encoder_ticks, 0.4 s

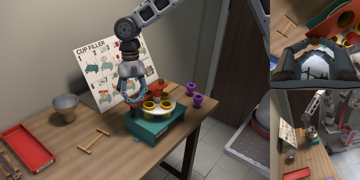R joints -34 27 100 12 58 149, 709 334 169, -18 10 -98, -53 -85 1, 18, tips 18 -17 147, 18 17 146, -18 5 142, -18 -6 142. Torso joints 374. Base. Camera 237 836 657, 57 -61 -55, -74 -68 -1
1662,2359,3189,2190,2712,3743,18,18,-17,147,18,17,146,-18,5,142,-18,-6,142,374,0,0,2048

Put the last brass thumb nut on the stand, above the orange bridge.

1665,2355,3195,2198,2698,3802,4,18,-7,143,17,4,141,-18,0,139,-18,0,139,374,0,0,2048
